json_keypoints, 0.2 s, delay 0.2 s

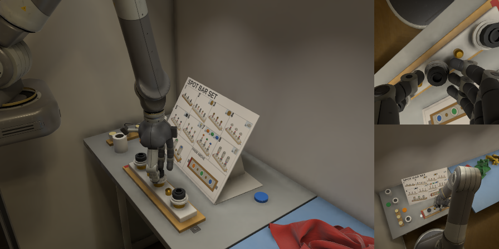R 404 -136 87, 0 0 -100, 61 79 0, 45, tips 0 -36 176, 30 32 178, 0 33 178, -30 33 178. Camera 76 -922 664, 43 78 -45, 87 -49 -2
{"arm": {"points": [403.4, -135.9, 207.1, 383.7, -161.9, 87.1, 423.4, -110.5, 87.0], "thumb": [0.0, -35.7, 176.0], "index": [30.3, 32.4, 178.0], "middle": [0.0, 32.5, 177.8], "ring": [-30.3, 33.1, 177.8]}}

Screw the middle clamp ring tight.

{"arm": {"points": [403.8, -137.0, 207.0, 407.2, -165.5, 87.1, 400.9, -109.1, 86.9], "thumb": [0.0, -30.6, 176.0], "index": [30.3, 27.5, 178.0], "middle": [0.0, 28.6, 177.8], "ring": [-30.3, 24.1, 177.8]}}
